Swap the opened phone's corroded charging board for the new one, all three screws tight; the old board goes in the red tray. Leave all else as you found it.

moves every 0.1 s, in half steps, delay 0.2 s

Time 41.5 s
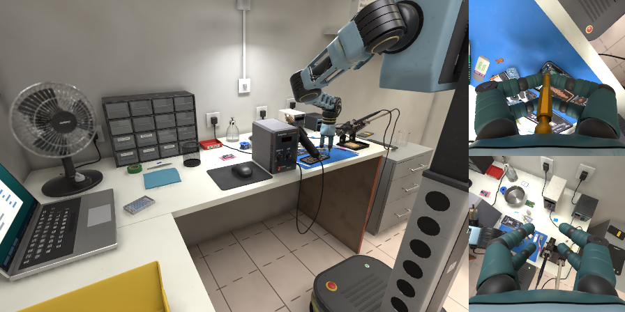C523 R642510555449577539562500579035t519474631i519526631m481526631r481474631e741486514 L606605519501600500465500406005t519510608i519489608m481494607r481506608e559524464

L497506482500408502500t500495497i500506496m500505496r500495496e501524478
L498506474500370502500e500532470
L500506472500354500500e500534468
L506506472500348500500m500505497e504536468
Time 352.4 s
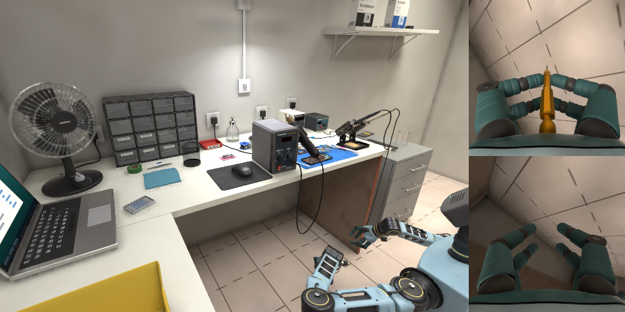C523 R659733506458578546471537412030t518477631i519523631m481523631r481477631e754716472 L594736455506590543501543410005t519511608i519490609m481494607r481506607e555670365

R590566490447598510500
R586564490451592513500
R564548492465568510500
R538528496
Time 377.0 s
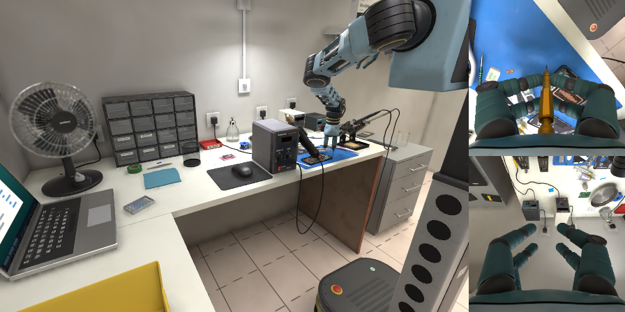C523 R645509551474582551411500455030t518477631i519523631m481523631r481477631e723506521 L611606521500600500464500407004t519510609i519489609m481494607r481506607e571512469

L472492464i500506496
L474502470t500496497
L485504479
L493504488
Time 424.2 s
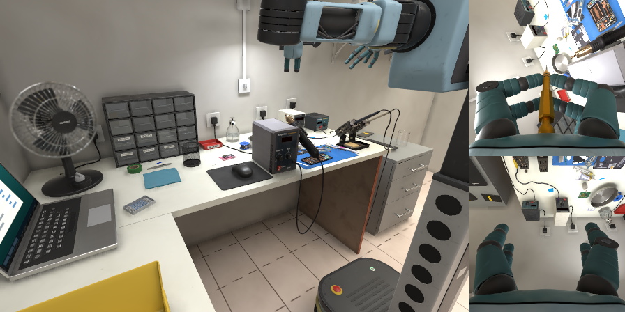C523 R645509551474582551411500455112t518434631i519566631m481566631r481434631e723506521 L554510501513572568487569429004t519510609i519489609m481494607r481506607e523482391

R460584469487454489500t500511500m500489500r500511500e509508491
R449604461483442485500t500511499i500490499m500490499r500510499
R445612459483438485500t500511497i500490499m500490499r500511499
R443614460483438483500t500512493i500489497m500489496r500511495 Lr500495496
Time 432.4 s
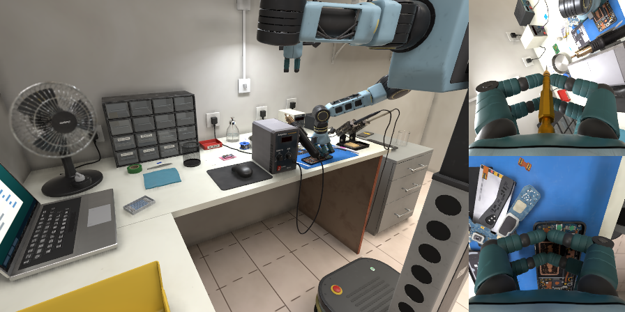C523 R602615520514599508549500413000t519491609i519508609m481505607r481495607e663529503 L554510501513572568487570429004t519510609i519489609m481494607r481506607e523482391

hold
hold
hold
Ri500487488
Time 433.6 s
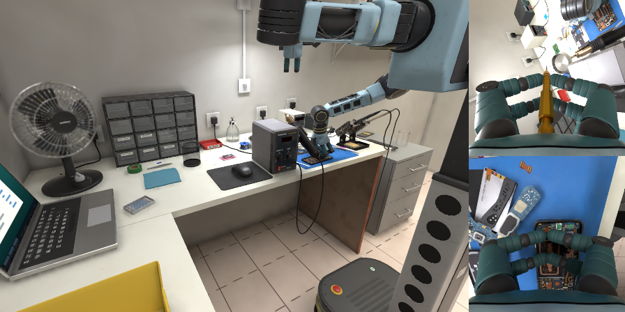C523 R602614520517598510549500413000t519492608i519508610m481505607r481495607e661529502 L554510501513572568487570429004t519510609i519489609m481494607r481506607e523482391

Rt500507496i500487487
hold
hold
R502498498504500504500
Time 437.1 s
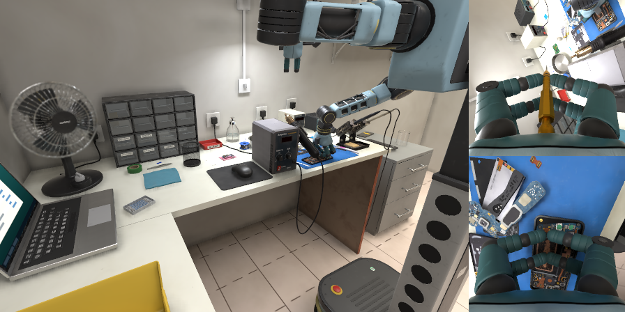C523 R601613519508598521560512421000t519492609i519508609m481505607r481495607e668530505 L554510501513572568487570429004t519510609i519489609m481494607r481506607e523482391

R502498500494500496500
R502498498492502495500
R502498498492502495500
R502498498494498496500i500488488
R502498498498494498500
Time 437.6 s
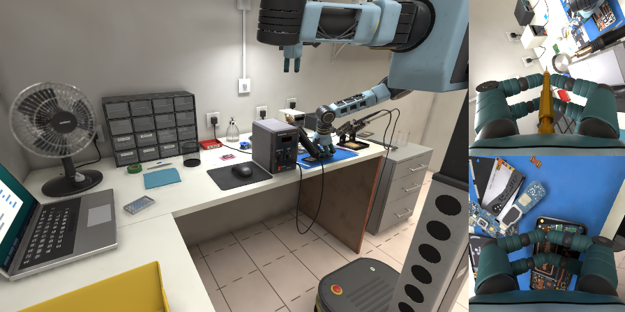C523 R601613519509598518560509421000t519491610i519507608m481505607r481495607e667530505 L554510501513572568487570429004t519510609i519489609m481494607r481506607e523482391

R502500496500492500500
R502500496500492500500
R502500494500490500500
hold
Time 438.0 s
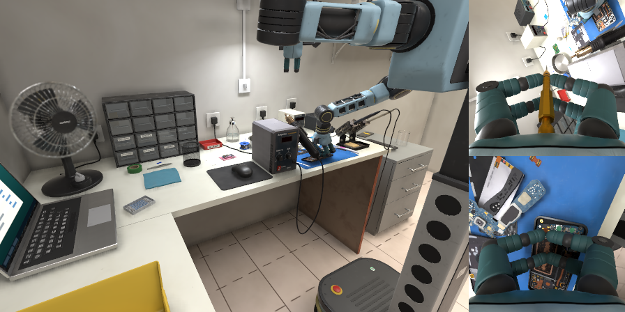C523 R601613518510598516562506422000t519491610i519507608m481505607r481495607e666530505 L554510501513572568487570429004t519510609i519489609m481494607r481506607e523482391

R502498496500492500500
hold
Rt500508494i500488489
R502498500500500498500
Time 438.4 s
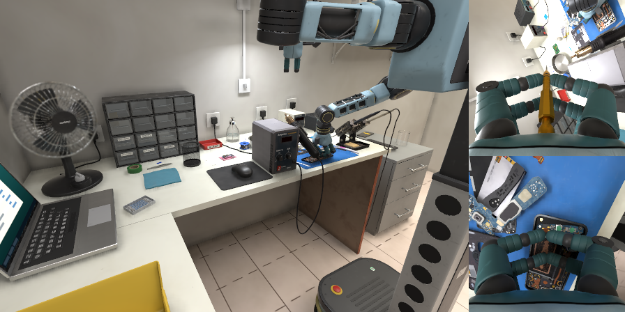C523 R601613518510598517566506425000t519491610i519507608m481505607r481495607e667530505 L554510501513572568487570429004t519510609i519489609m481494607r481506607e523482391

hold
hold
hold
hold
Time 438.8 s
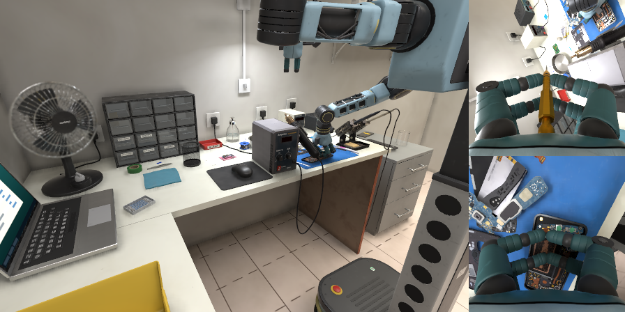C523 R601613518510598516566506425000t519491610i519507608m481505607r481495607e666530505 L554510501513572568487570429004t519510609i519489609m481494607r481506607e523482391

R504500500502500502500
R504502500504500504500t500509493i500488490
R504502500506502506500
R502502500509502507500
R502502500509502507500
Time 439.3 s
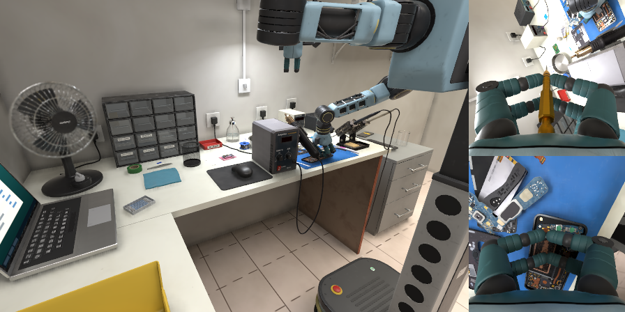C523 R601614518509598518566507425000t519491610i519507608m481505607r481495607e667530505 L554510501513572568487570429004t519510609i519489609m481494607r481506607e523482391

R502502500509502507500
R502502500507502508500
R504502500506502506500
R504502502508502505500i500489491
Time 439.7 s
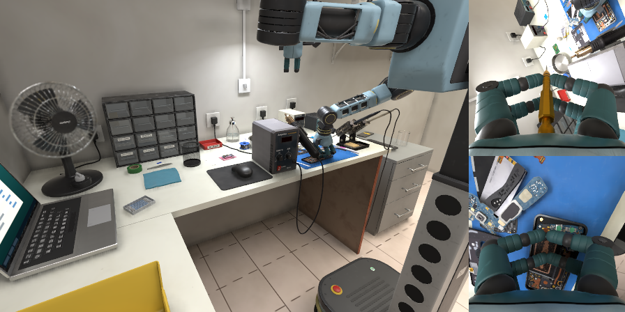C523 R601614518506597522565513425000t519491610i519507608m481505607r481495607e669531505 L554510501513572568487570429004t519510609i519489609m481494607r481506607e523482391

R504502502508502505500
hold
hold
hold
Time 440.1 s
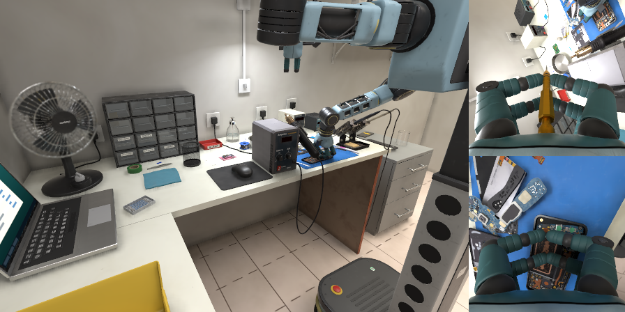C523 R601615518503597525563518425000t519491610i519507608m481505607r481495607e670531506 L554510501513572568487570429004t519510609i519489609m481494607r481506607e523482391

hold
Rt500508494i500491494m500493495r500507495
Rt500507494i500493495m500494496r500505496
Rt500506495i499494496m500495497r500504497
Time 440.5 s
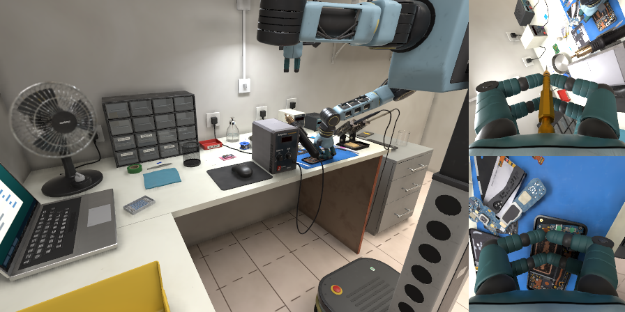C523 R601615519502596527563519425000t519491610i519507608m481505607r481495607e670531506 L554510501513572568487570429004t519510609i519489609m481494607r481506607e523482391

Ri499495496m500496497
R502500500496500502500t500505496i499495497m500497498r500503498
R502500500492500503500i499496497
R502500500490500503500i499496498
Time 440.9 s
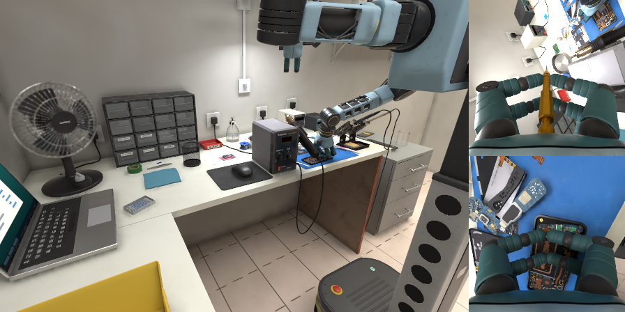C523 R601615519502596526563519425000t519491610i519508608m481506608r481494607e670531506 L554510501513572568487570429004t519510609i519489609m481494607r481506607e523482391

R502500500488500501500t500504496m500497498r500503498
R502500498488500501500
R502500498488500501500i499497498
R502500498488500503500t500504497r500502499
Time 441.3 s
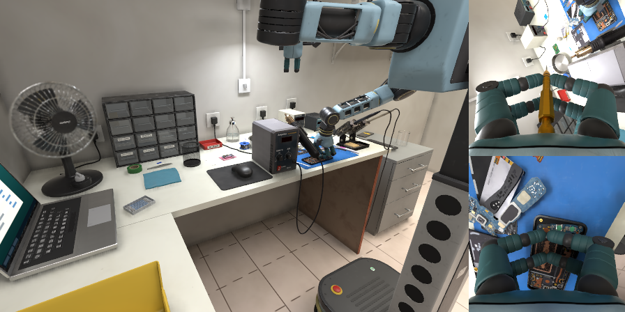C523 R601615518502598520563515424000t519491609i519508608m481506608r481494608e671531506 L554510501513572568487570429004t519510609i519489609m481494607r481506607e523482391

R502500500488500503500i499497499
R502500500488502503500m500498498
R502500500488502503500i499497499
hold
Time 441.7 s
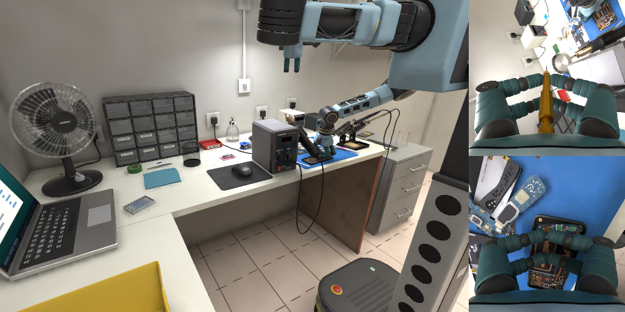C523 R601615518501599514563510423000t519491609i519508608m481506608r481494608e671531506 L554510501513572568487570429004t519510609i519489609m481494607r481506607e523482391

hold
R504500498498500500500
hold
hold
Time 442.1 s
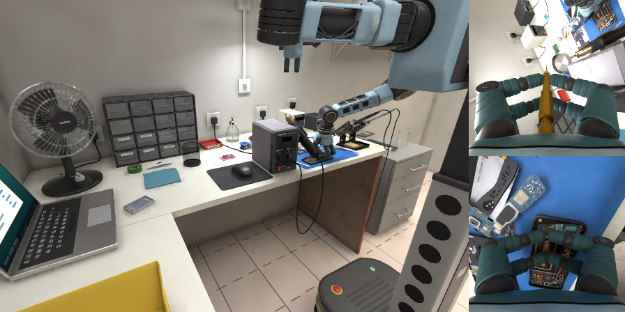C523 R601615518500599510562508422000t519492609i519508609m481506608r481494608e672531507 L554510501513572568487570429004t519510609i519489609m481494607r481506607e523482391

hold
Rt500502498i500498499m500498499r500501499
Rt500501500i500499500m500499500r500501500
Rt500498500i500502500m500502500r500498500
Rt500496500i500504500m500504500r500496500
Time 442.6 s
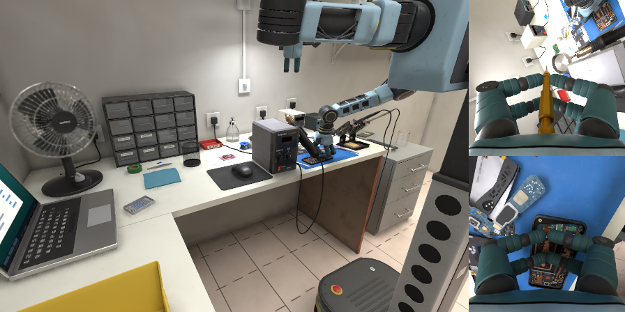C523 R601615518500599510562508422000t519491609i519508609m481506608r481493608e672531507 L554510501513572568487570429004t519510609i519489609m481494607r481506607e523482391

Rt500494500i500506500m500507500r500494500
R502498500i500506500r500494500
Ri500506501r500496501
Ri500506502
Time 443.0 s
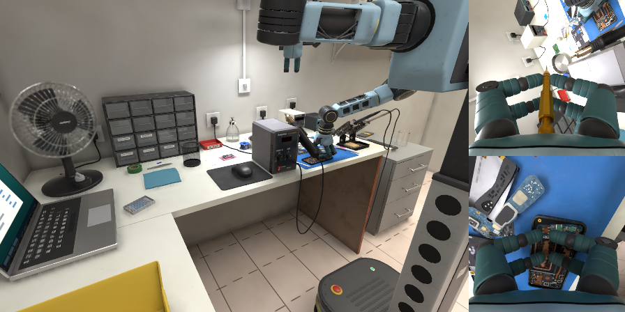C523 R601615518500600510562508422009t519486609i519511608m481512608r481488608e672531507 L554510501513572568487570429004t519510609i519489609m481494607r481506607e523482391

hold
hold
Ri500504503r500499500
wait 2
R502496500
R502490500i500503503
R502476500496500500500i500503503
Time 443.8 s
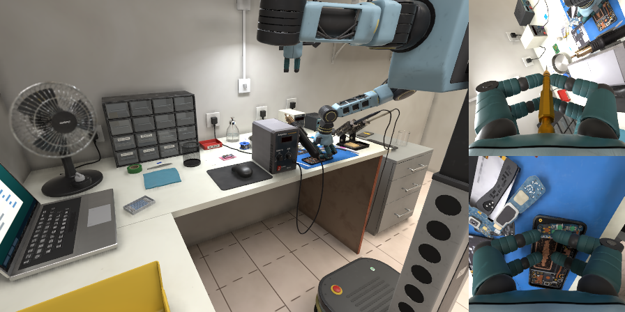C523 R601615518500599510562508422013t519485609i519515608m481514609r481486609e672531507 L554510501513572568487570429004t519510609i519489609m481494607r481506607e523482391

R502462498492500501500m500501501
R502444498486500501500i500499500
R502438498482500501500i500497499
R502450498i500497498
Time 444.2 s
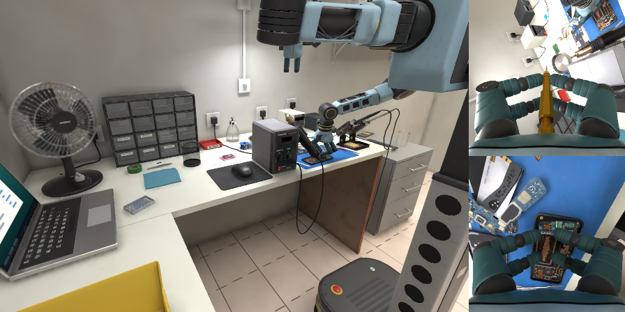C523 R601610518500600507562505422016t519485609i519517611m481514609r481486609e673530509 L554510501513572568487570429004t519510609i519489609m481494607r481506607e523482391

R502470500
R502486500496500498500
hold
hold
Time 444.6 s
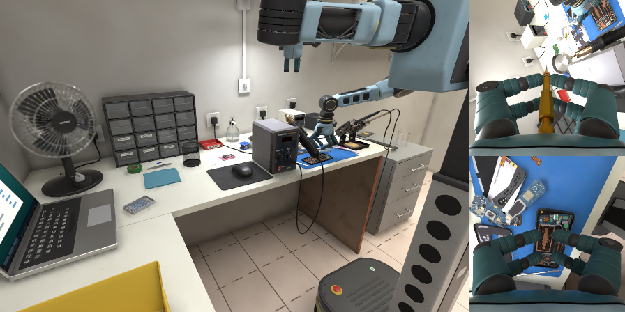C523 R601604518500600501562501422013t519485609i519515609m481514609r481486609e675528511 L554510501513572568487570429004t519510609i519489609m481494607r481506607e523482391

hold
R504456498
R506414500500502502500
R514378507498512504500e535464542
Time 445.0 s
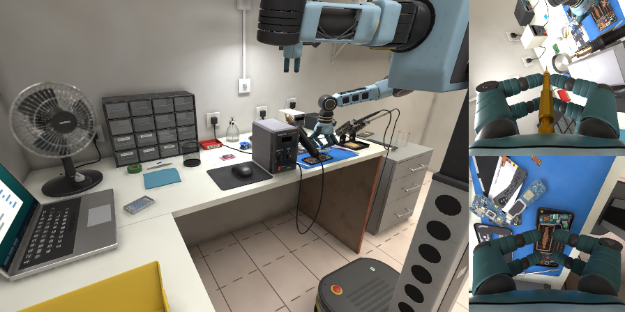C523 R601603518500600500562500422013t519485609i519515609m481514609r481486609e675528511 L554510501513572568487570429004t519510609i519489609m481494607r481506607e523482391

R525370518497524508500
R542372529493542512500
R557378538491558519500
R567382546491570523500
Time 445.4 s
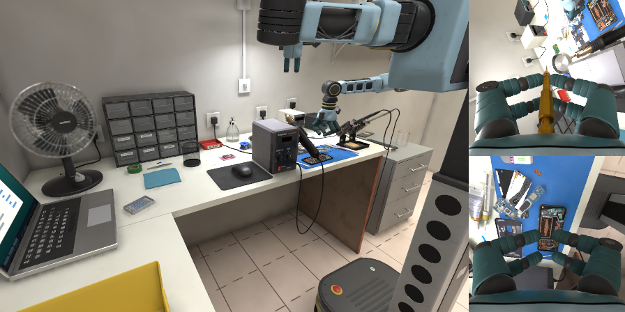C523 R603583520496600499553502415013t519485609i519515609m481514609r481486609e682523518 L554510501513572568487570429004t519510609i519489609m481494607r481506607e523482391

R573384549491574523500
R573384549494576524500
R573386549496576524500
R573386547498576526500
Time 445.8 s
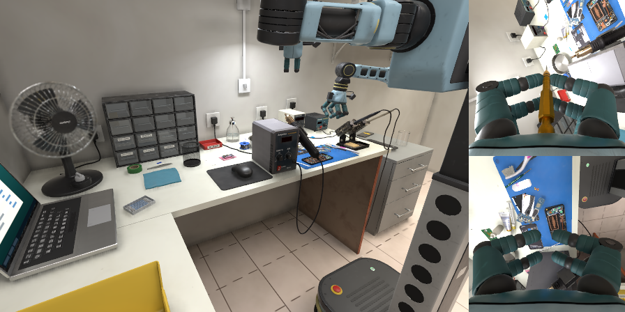C523 R612567526484599499523502403013t519485609i519515609m481514609r481486609e695520521 L554510501513572568487570429004t519510609i519489609m481494607r481506607e523482391

R573386547502576526500
R573386547504576526500
R573386547506576524500
R571386545510576523500
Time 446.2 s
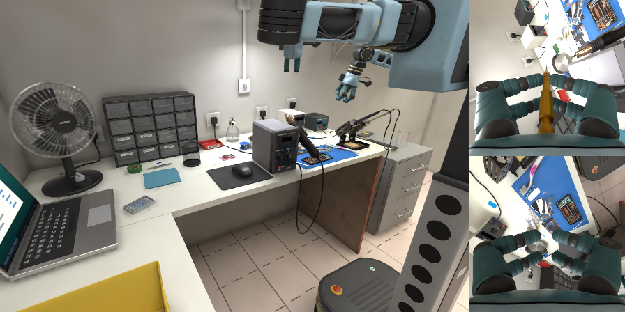C523 R624547535470595509476502403013t519485609i519515609m481514609r481486609e714515521 L554510501513572568487570429004t519510609i519489609m481494607r481506607e523482391

R571386545512576523500
R571386545515576521500
R571386545517576521500
R569386546519576519500
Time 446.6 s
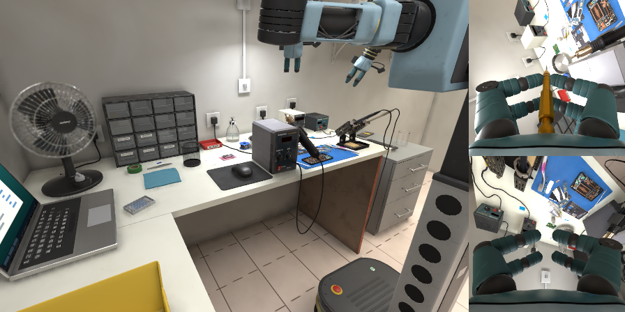C523 R635529542466590528439502421013t519485609i519515609m481514609r481486609e725509519 L554510501513572568487570429004t519510609i519489609m481494607r481506607e523482391

R565392542519574519500
R548420531513554513500
hold
hold
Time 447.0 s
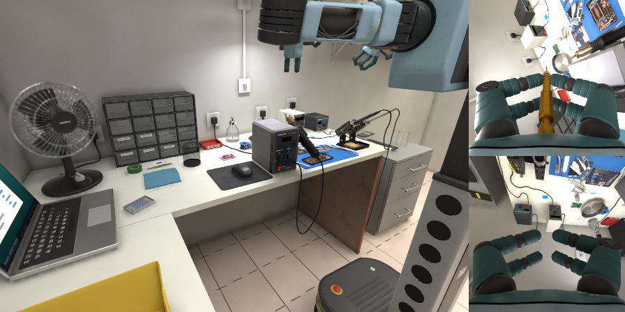C523 R644514549471584547415501447013t519485609i519515609m481514609r481486609e728504519 L554510501513572568487570429004t519510609i519489609m481494607r481506607e523482391

hold
hold
R502498498
hold
hold
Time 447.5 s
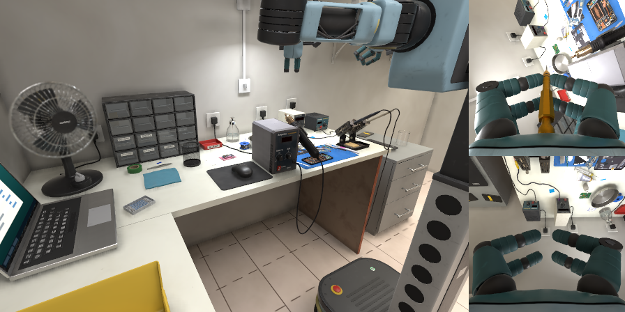C523 R647510551474582551411500455013t519485609i519515609m481514609r481486609e728502520 L554510501513572568487569429004t519510609i519489609m481494607r481506607e523482391

hold
R500498496
hold
hold
R502500498
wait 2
L539526510480506505500
L573552519461510511500
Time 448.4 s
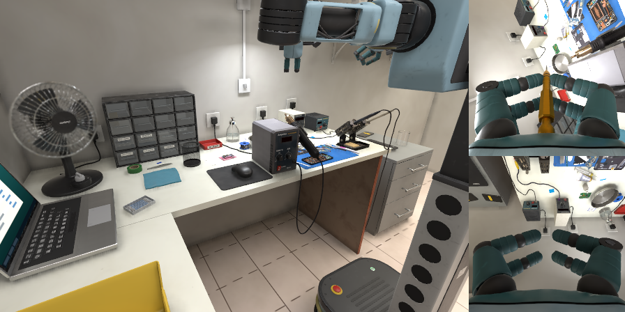C523 R647510550474582551411500455013t519485609i519515609m481514609r481486609e728502520 L554510501513572568487569429004t519510609i519489609m481494607r481506607e523482391

L604578529445514516500e483486671
L612588533441514518500
L610596531445512518500
L604604527451512515500
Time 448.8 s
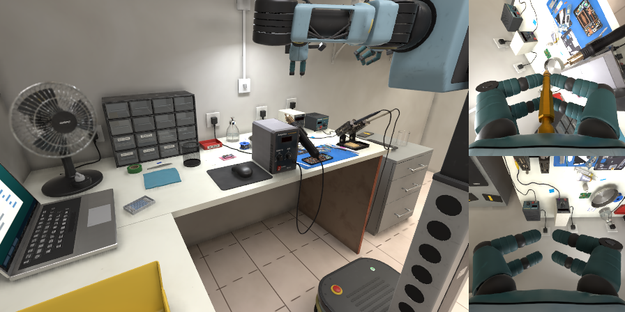C523 R646510550474582551411500455013t519485609i519515609m481514609r481486609e727502520 L564518504512585552480553418004t519510609i519489609m481494607r481506607e521480413

L598610522457510513500
L592616520461510513500
L588618520463510510500
L584620521467510510500
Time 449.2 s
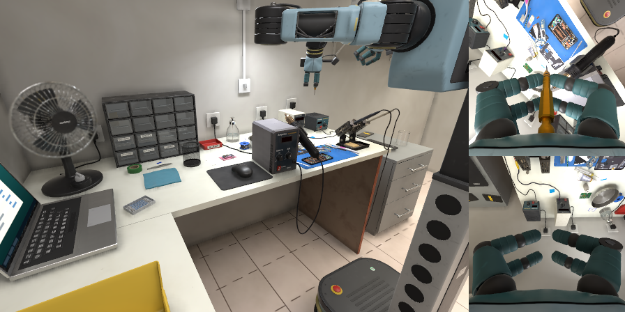C523 R647510551474582551411500455013t519485609i519515609m481514609r481486609e728502520 L579533508508595529472530409004t519510609i519489609m481494607r481506607e525481433

L577620519470508508500
L567620516476506508500
L553618511484504505500
L539614508490502503500
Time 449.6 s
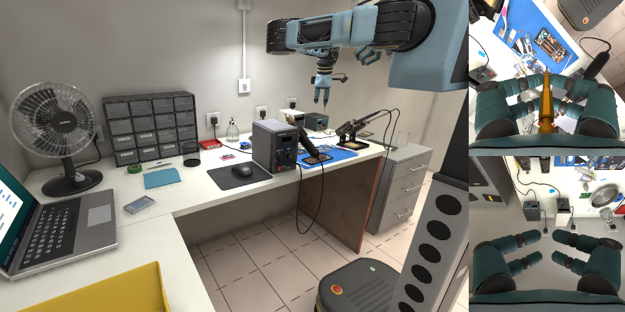C523 R647510551474582551411500455013t519485609i519515609m481514609r481486609e728502520 L592552511502600508466509407004t519510609i519489609m481494607r481506607e536488453

L526612504
L518610503
L514610501
L512608501
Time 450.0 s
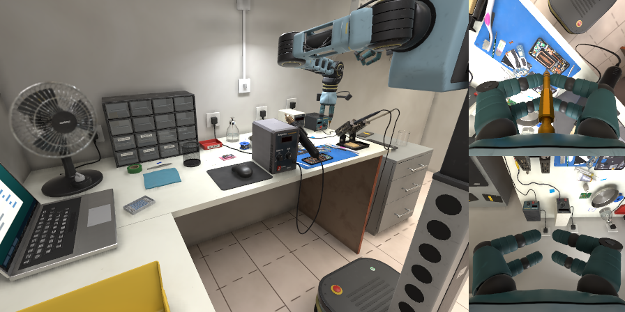C523 R647510551474582551411500455013t519485609i519515609m481514609r481486609e728502520 L600573513500600499464499407004t519510609i519489609m481494607r481506607e547499462

L512608501
L510602501
L508574499
L502542500
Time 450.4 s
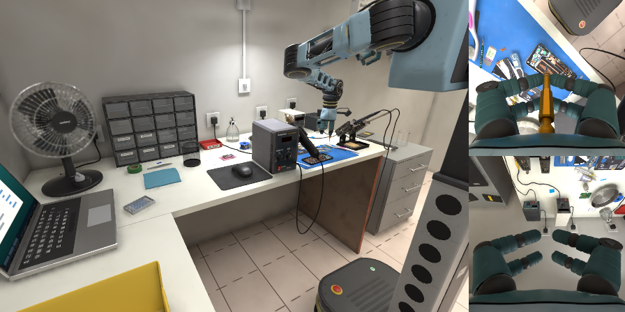C523 R647510551474582551411500455013t519485609i519515609m481514609r481486609e728502520 L602588513500600499464499407004t519510609i519489609m481494607r481506607e552505463

L500516498
hold
hold
hold
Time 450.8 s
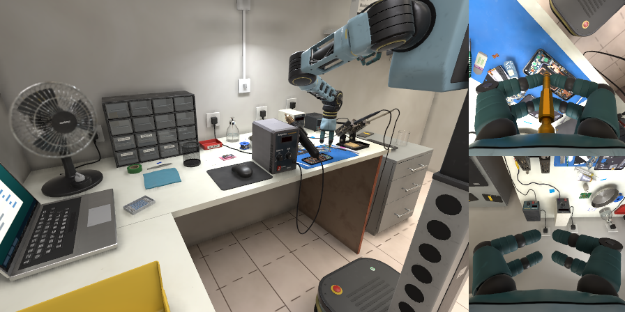C523 R647510551474582551411500455013t519485609i519515609m481514609r481486609e728502520 L603598514500600500464500407004t519510609i519489609m481494607r481506607e555510463

L498510498i500506496m500505497r500496497
L500522500i500505497m500504498r500496498
L508528503t500496497r500497498
L519528509m500503498
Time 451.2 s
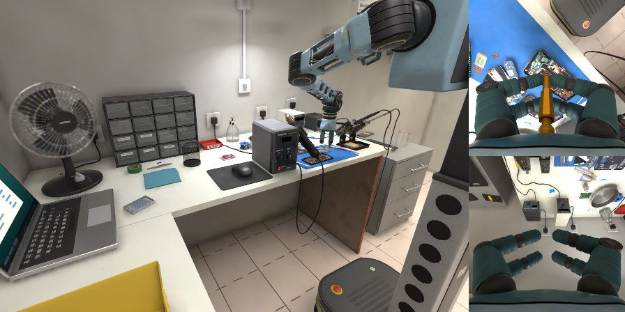C523 R647510551474582551411500455013t519485609i519515609m481514609r481486609e728502520 L603598514500600500464500407004t519510609i519489609m481494607r481506607e555510463

L523522511i500505497r500497498
L525518510
hold
hold
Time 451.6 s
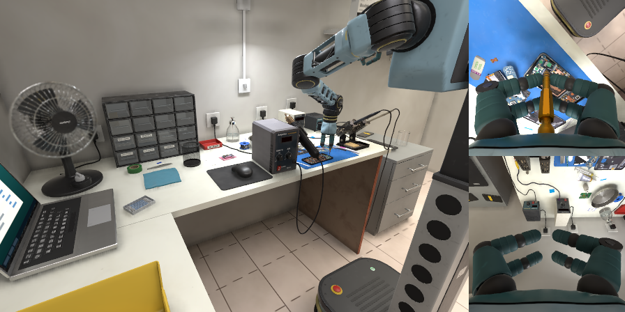C523 R647510551474582551411500455013t519485609i519515609m481514609r481486609e728502520 L606603515500600500464500407005t519510609i519489609m481494608r481506607e561513465

hold
hold
L504502498
L506504496
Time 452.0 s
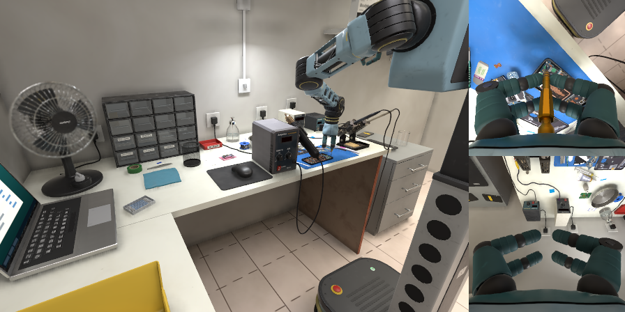C523 R647510551474582551411500455013t519485609i519515609m481514609r481486609e728502520 L607604516500600500464500407005t519510609i519489609m481494608r481506607e562514465

hold
hold
hold
hold
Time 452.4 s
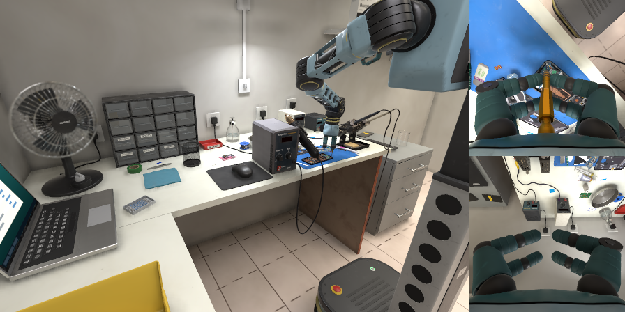C523 R647510551474582551411500455013t519485609i519515609m481514609r481486609e728502520 L608605516500600500464500407005t519510609i519489609m481494608r481506607e563514465

L500498498
L500496498
hold
L500500496
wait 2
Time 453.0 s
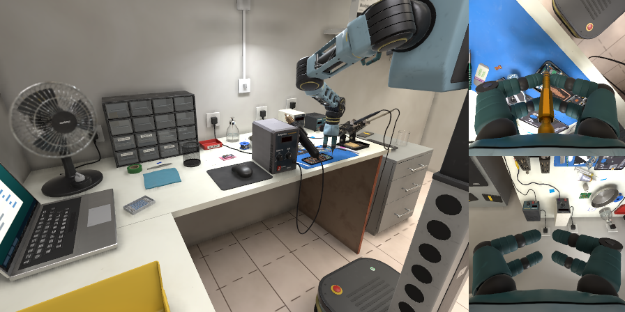C523 R647510551474582551411500455013t519485609i519515609m481514609r481486609e728502520 L608605516500600500464500407005t519510609i519489609m481494608r481506607e562514465

hold
hold
Lt500497498
L500500498
L498502498
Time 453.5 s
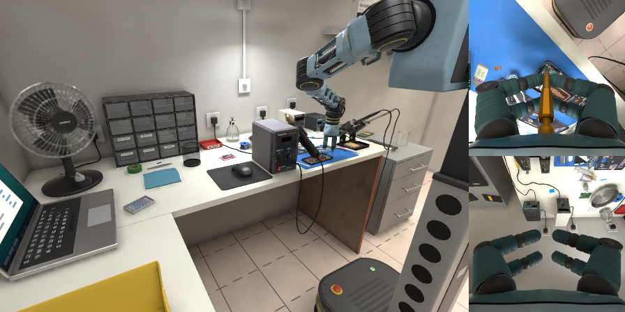C523 R647510551474582551411500455013t519485609i519515609m481514609r481486609e728502520 L608605516500600500464500407005t519510609i519489609m481494608r481506607e562514465

L498504498
hold
hold
hold
L499502490500456500500t500495497i500507496m500505497r500495497
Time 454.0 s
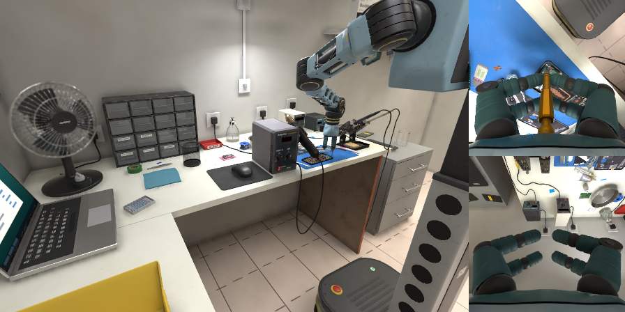C523 R647510551474582551411500455013t519485609i519515609m481514609r481486609e728502520 L608605516500600500464500407005t519510609i519489609m481494608r481506607e563514465

L499502482500410500500t500495496i500508495m500505496r500495496
L498502474500372500500m500506496
L502502474500356500500
L506502474500352500500
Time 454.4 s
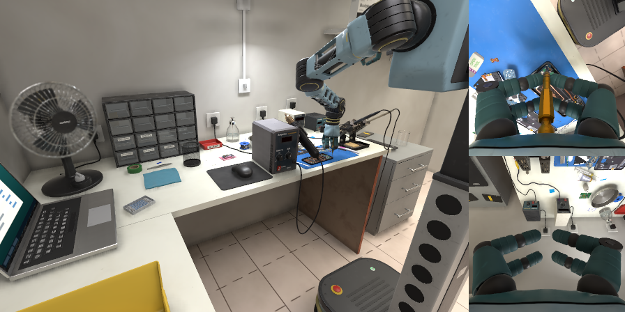C523 R647510551474582551411500455013t519485609i519515609m481514609r481486609e728502520 L608605514500600500499500400004t519510609i519489609m481494608r481506607e561515464

L512502475500350500500
L517502479500350500500
L519502481498350500500
L521502487498350500500
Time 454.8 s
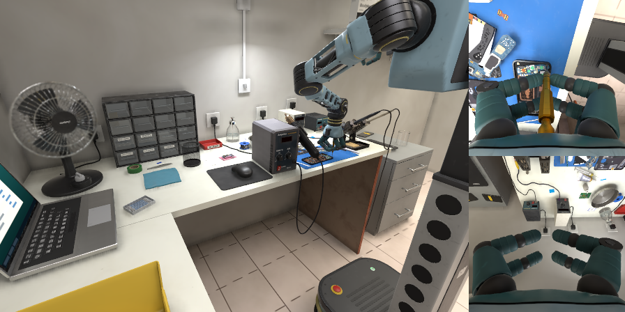C523 R647510551474582551411500455013t519485609i519515609m481514609r481486609e728502520 L610605510500600500571500430004t519510609i519489609m481495608r481506607e560519461

L523502490500350500500
L524502496500350500500
L524502500500350500500
L522502507500350500500
